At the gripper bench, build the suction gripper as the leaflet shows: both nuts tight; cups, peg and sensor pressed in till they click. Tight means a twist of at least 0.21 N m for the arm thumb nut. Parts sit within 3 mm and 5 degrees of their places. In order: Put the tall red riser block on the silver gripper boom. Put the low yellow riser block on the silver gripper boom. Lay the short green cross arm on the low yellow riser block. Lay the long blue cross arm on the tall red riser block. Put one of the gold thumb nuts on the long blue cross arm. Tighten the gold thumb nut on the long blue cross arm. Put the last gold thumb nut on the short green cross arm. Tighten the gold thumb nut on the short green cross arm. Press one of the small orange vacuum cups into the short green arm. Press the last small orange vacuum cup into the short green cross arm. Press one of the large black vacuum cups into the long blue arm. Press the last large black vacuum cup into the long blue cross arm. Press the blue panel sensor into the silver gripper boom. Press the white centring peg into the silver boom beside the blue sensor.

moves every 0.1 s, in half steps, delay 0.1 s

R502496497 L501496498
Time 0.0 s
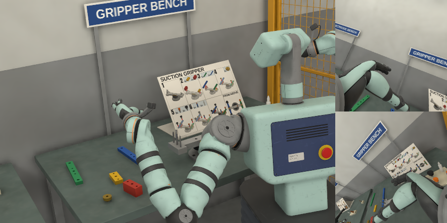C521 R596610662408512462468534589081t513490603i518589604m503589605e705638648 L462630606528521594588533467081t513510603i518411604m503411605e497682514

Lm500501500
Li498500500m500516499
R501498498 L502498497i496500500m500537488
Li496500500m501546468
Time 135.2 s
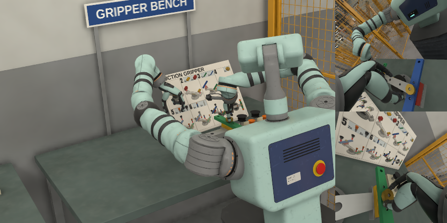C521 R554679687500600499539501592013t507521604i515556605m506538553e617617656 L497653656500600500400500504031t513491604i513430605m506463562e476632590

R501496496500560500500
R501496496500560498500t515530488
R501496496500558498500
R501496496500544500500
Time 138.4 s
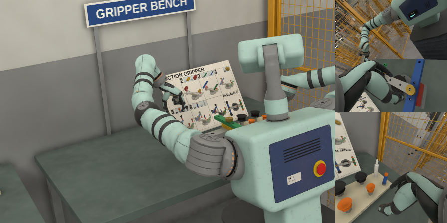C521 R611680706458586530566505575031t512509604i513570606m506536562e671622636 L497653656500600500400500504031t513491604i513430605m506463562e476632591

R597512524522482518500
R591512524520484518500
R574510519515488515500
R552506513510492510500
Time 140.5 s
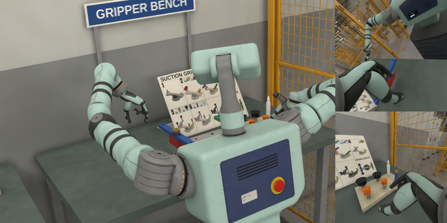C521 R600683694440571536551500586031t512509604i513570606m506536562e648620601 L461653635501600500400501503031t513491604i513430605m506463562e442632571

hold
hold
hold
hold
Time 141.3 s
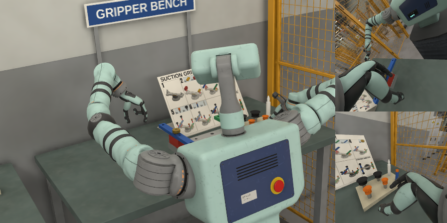C521 R600683695439571536551500586031t512509604i513570606m506536562e648620601 L462653636500600500400500503031t513491604i513430605m506463562e441632571

Rt500496501i501505501m499500509
Rt500489501i503512500m498507525 L497498495
Rt500484500i504516499m498530539
Rt501485498i504514498m498546532
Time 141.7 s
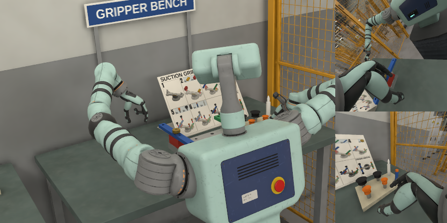C521 R601684695439571536551501586039t512504605i514576606m505536573e648620601 L462653636500600500400500503031t513491604i513430605m506463562e441632571

Rm500541516
Rm501525503
Rm501513500
hold
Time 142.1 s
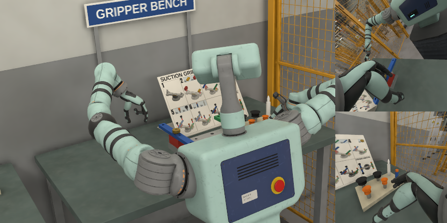C521 R601684695439571536551501586081t513490603i517588605m503583606e648620601 L462653636500600500400500503031t513491604i513430605m506463562e441632571

R495504503t500504501i500495501m500493500
R485520517t500510502i500489501m500489500
R478536531t500513501i500489500m500489499
R472548543t499513500m500489500
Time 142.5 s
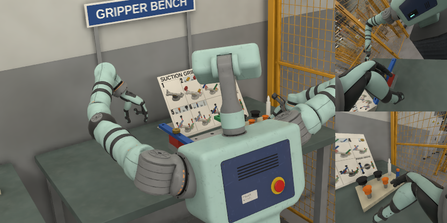C521 R598687698439571536551501586071t513496605i517579607m504580606e645623607 L462653636500600500400500503031t513491604i513430605m506463562e441632571

R472548543t499509499i500493499m500488500
R478540531t500510500i500489500m500488500e480546541
R486524519t500511500i500488500m500495500e489540525
R495508505502502500500t500504500i500495500m500495500
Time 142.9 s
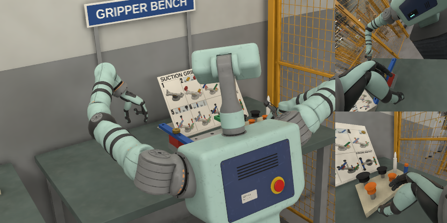C521 R593698706439571535551501586045t513510605i517568605m504566605e641631615 L462653636500600500400500503031t513491604i513430605m506463562e441632571

R498498498t500503500i500496500
Ri500498500m500499500
Rt501510499i500492499m500497499
Rt500503500i500499500m500499500 L499498496
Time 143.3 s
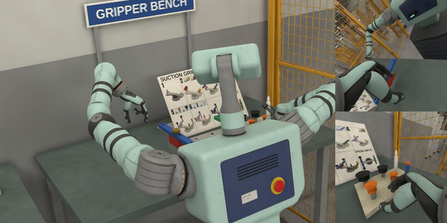C521 R593698707439571536551500586036t513514605i517563605m504563605e640631616 L462653636500600500400500503031t513491604i513430605m506463562e441632571

hold
hold
Ri500502500
hold
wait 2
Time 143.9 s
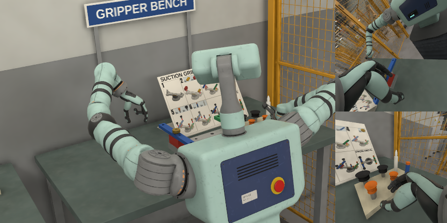C521 R593699707439571536551500586033t513517605i517562605m504562605e640631616 L462653636500600500400500503031t513491604i513430605m506463562e441632571

R485500505
R472504514
R465508519
R464508522
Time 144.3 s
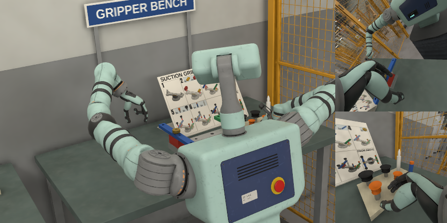C521 R588700710439571536551500586033t513517605i517562605m504562605e637634619 L462653636500600500400500503031t513491604i513430605m506463562e441632571

R471506516
R480502510502500500500
R488498502
hold
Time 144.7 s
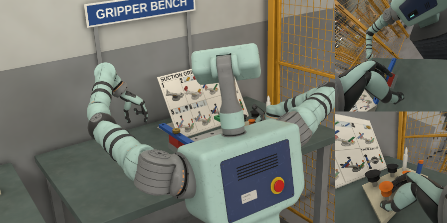C521 R583702713439571536551500586033t513517605i517562605m504562605e634637622 L462653636500600500400500503031t513491604i513430605m506463562e441632571

hold
R500496498
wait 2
Rt500503500i500497500m500497500
Rt500506500i500495500m500495500
Ri500495500m500495500
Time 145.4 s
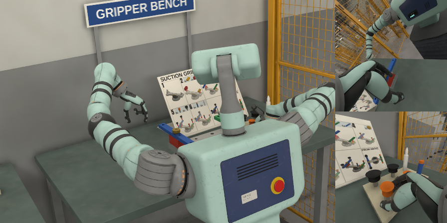C521 R583702713439571536551500586030t513518605i517561605m504561605e634637623 L462653636500600500400500503031t513491604i513430605m506463562e441632571

Rt500505500i500495500m500495500
Rt500505500i500495500m500495500
Rt500504500i500495500m500495500
Rt500501500i500495500m500495500
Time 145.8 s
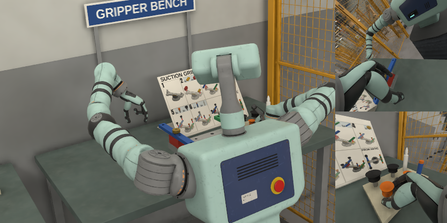C521 R583702713439571536551500586017t513524605i517554605m504554606e634637623 L462653636500600500400500503031t513491604i513430605m506463562e441632571

Rt500499500i500495500m500494500
Rt500502499i500499499m500499499
Rt501512497i500496498m500498498
Rt502520494i500492497m500497498
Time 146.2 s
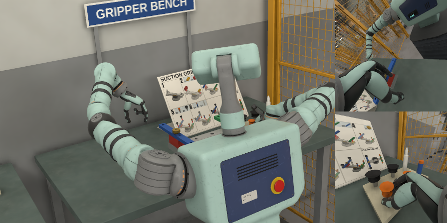C521 R583702713439571536551500586015t513523605i517551605m504550606e634637623 L462653636500600500400500503031t513491604i513430605m506463562e441632571

Rt502524491i500487495m500493497
Rt502521492
Ri499486495m500492497
hold
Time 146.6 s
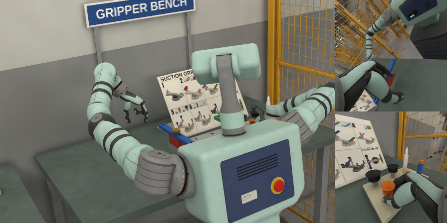C521 R583702713439571536551500586011t513528604i519551605m504552605e634637623 L462653636500600500400500503031t513491604i513430605m506463562e441632571

hold
R499474496
R495450497
R480432492500496498500
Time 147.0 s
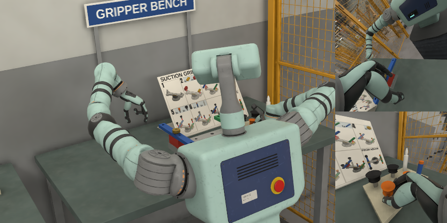C521 R583700713439571536551500586011t513527604i518551605m503551605e635636622 L462653636500600500400500503031t513491604i513430605m506463562e441632571

R461420488500492498500
R442418487500488498500
R429424484500486498500
R421432482502484498500
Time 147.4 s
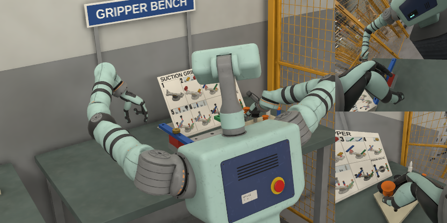C521 R575684712438572533547499589011t513527604i518551605m503551605e635629621 L462653636500600500400500503031t513491604i513430605m506463562e441632571

R414444481502482498500
R410466480500482498500e463492528
R412486479500482498500
R429494482502486498500
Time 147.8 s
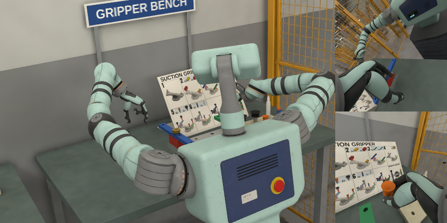C521 R556673707436573525535498594011t513527604i518551605m503551605e629626624 L462653636500600500400500503031t513491604i513430605m506463562e441632571

R450496488502490498500
R476494493
R493496495
hold
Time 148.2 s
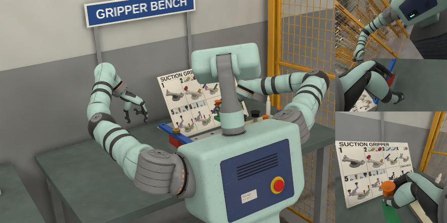C521 R544673705436574520527497596011t513527604i518551605m503551605e624627628 L462653636500600500400500503031t513491604i513430605m506463562e441632571

hold
hold
hold
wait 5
R499498496498500498500
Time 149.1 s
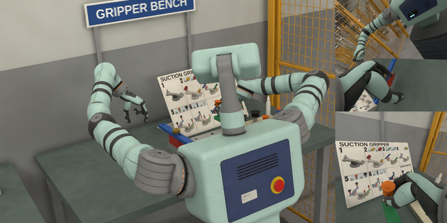C521 R544673705435574520527497596011t513527604i518551605m503551605e624627628 L462653636500600500400500503031t513491604i513430605m506463562e441632571

R501502494495500497500
R501502494
R499502496
R499502496
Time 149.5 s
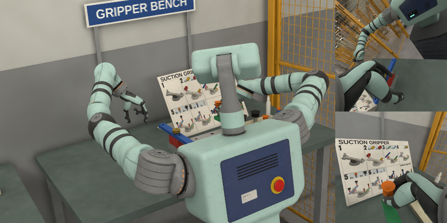C521 R545674704436575519527499596011t513527604i518551605m503551605e624627628 L462653636500600500400500503031t513491604i513430605m506463562e441632571

R499502496
R499502496
R500502498
R500504498
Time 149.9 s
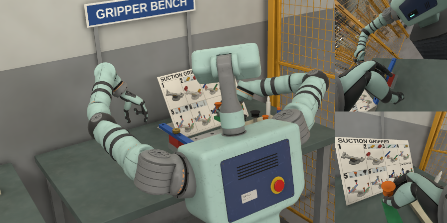C521 R545676704436575519527499596011t513527604i518551605m503551605e624627628 L462653636500600500400500503031t513491604i513430605m506463562e441632571

R499504496
hold
hold
hold
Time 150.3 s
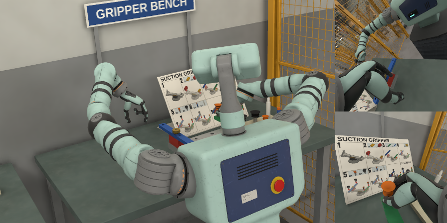C521 R545677704436575519527499596011t513527604i518551605m503551605e624628629 L462653636500600500400500503031t513491604i513430605m506463562e441632571

R499502496
R499506496
R499506496
R499508496
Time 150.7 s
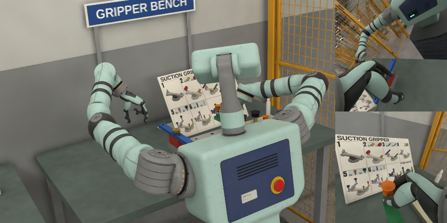C521 R545678704436575519527499596011t514528604i518551605m503551605e624628629 L462653636500600500400500503031t513491604i513430605m506463562e441632571

R500512498
R499514496
hold
Ri498485494
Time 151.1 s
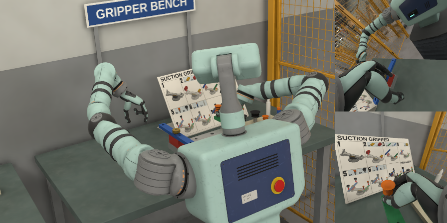C521 R545679704436574519527498596011t515528604i519551605m504551605e624629629 L462653635500600500400500503031t513491604i513430605m506463562e441632571

R500504498
R500496498
R500492498
R499490496
R499490496
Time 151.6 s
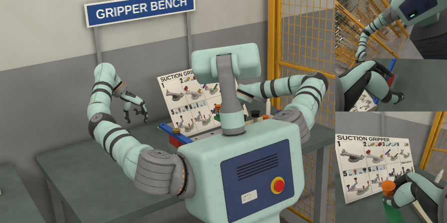C521 R545678704436575519527499596011t514528604i518551605m503551605e624629629 L462653636500600500400500503031t513491604i513430605m506463562e441632571

hold
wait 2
R499494496t501510497i500493498m501496499
R499496496t501500500i501500500m500499500
Rt500499500i500501500m500501500
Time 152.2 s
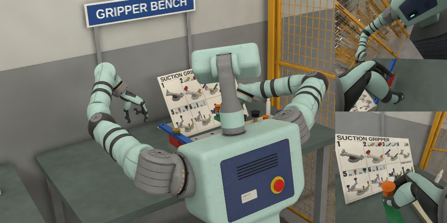C521 R545678704436575519527499596012t513527604i518551605m503552606e624628629 L462653636500600500400500503031t513491604i513430605m506463562e441632570

Rt500499500i499501500m500502500
Rt500499500i499502500m500502500
R501498496t500498500i500502500m500503500
R517496492t500492500i500508500m500508500
R536496486t500492500
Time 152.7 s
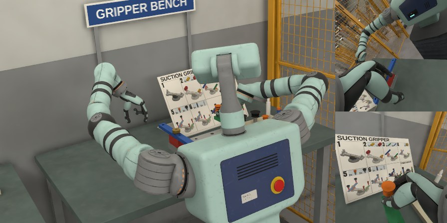C521 R545678704436575519527499596018t513524605i517555606m503555606e624628629 L462653636500600500400500503031t513491604i513430605m506463562e441632571

R558494486i500506500
R574492491500502500500
R585494505498504498500
R590496518497506496500
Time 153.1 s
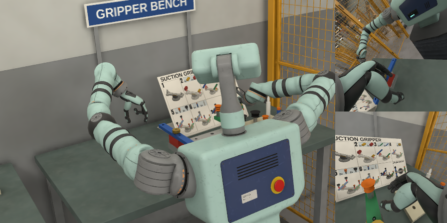C521 R559677703437575519528499596032t513517605i517562606m503562606e632627623 L462653636500600500400500503031t513491604i513430605m506463562e441632571

R590496528500506498500
R588496533500506498500
R588496533499508496500
R588496533499508496500
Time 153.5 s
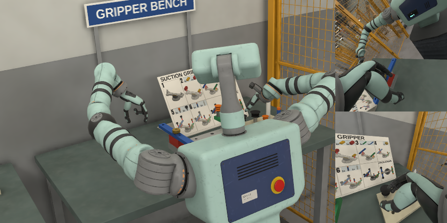C521 R579677710439576521533500595032t513517605i517562606m503562606e637625618 L462653636500600500400500503031t513491604i513430605m506463562e441632571

R590496532500508498500
R588500531500508498500
R578522523499512496500
R568546513499516494500e492512510
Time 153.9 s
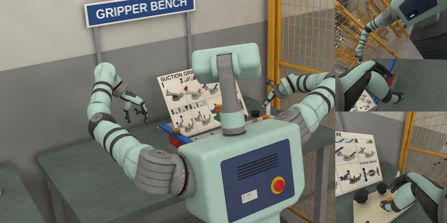C521 R599679718442578524538500592032t513517605i517562606m503562606e638626617 L462653636500600500400500503031t513491604i513430605m506463562e441632571

R547564499499516494500e491514514
R524570487497514495500e491516514
R513560483497512495500
R507542486499508496500
